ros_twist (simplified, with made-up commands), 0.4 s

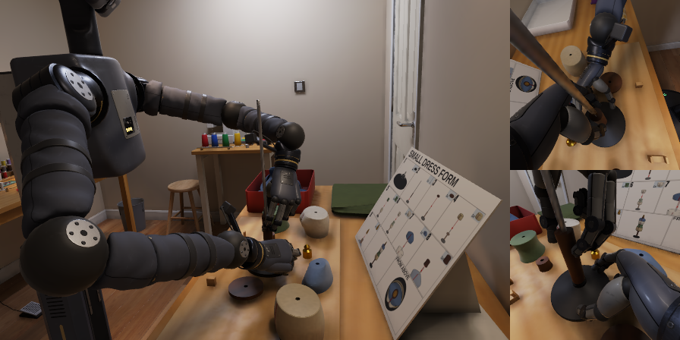R 444 -107 834, -5 67 -74, 98 18 9, 71, tips 20 3 124, 24 88 125, 8 89 125, -10 40 65, -21 39 58. L 441 -78 931, -36 17 -92, -5 98 20, 29, tips 15 -25 124, 24 -69 125, 6 -69 125, -10 -41 64, -22 -40 58. Base. Camera 394 -878 1270, 3 97 -25, 100 -5 -8

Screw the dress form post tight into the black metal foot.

right_twist: {linear: {x: 0.000, y: 0.000, z: 0.000}, angular: {x: 0.00, y: 0.00, z: 0.00}}
right_gripper: {position: 0.068}
right_thumb: {thumb_x: 0.000, thumb_y: 0.000, thumb_z: 0.000}
right_index: {index_x: 0.000, index_y: 0.000, index_z: 0.000}
right_middle: {middle_x: 0.000, middle_y: 0.000, middle_z: 0.000}
right_ring: {ring_x: 0.000, ring_y: 0.000, ring_z: 0.000}
right_little: {little_x: 0.000, little_y: 0.000, little_z: 0.000}
left_twist: {linear: {x: 0.001, y: 0.003, z: 0.002}, angular: {x: -0.02, y: 0.00, z: 1.66}}
left_gripper: {position: 0.029}
left_thumb: {thumb_x: 0.000, thumb_y: 0.000, thumb_z: 0.000}
left_index: {index_x: 0.000, index_y: 0.000, index_z: 0.000}
left_middle: {middle_x: 0.000, middle_y: 0.000, middle_z: 0.000}
left_ring: {ring_x: 0.000, ring_y: 0.000, ring_z: 0.004}
left_little: {little_x: 0.002, little_y: 0.001, little_z: 0.004}
cmd_vel: {linear: {x: 0.000, y: 0.000}, angular: {z: 0.000}}
